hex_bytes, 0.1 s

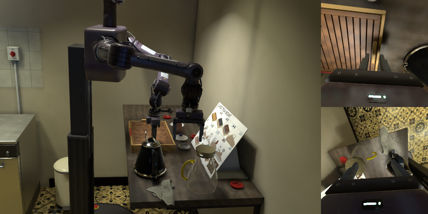R 143 525 1212, 0 100 0, -100 1 4, 98. L 1 693 1600, 0 100 1, 15 1 -99, 30. Base. Camera 1640, 2 31 95, 100 -6 0

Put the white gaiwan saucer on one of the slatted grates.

8008008008008008001B2800800800800800800B95800800800
